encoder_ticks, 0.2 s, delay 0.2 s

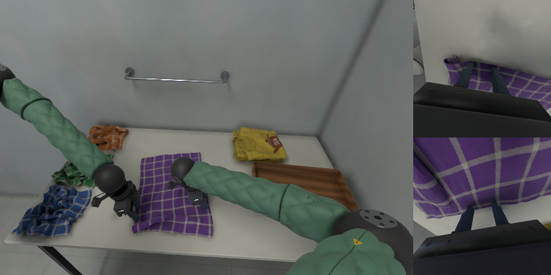R joints 79 32 -107 111 -121 88 -41, 684 -93 20, 20 -28 -94, 81 59 0, 40. L joints 89 43 -124 132 55 -57 46, 519 110 20, 12 -16 -98, 80 59 1, 41. Torso joints 708. Base. Camera 264 -315 745, 68 36 -64, 48 -88 2
2949,2415,836,3310,666,3047,1578,40,3063,2540,635,3549,2671,1397,2567,41,708,0,0,2048

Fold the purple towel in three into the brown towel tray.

2946,2415,834,3307,663,3044,1578,40,3057,2539,634,3545,2666,1399,2568,41,708,0,0,2048
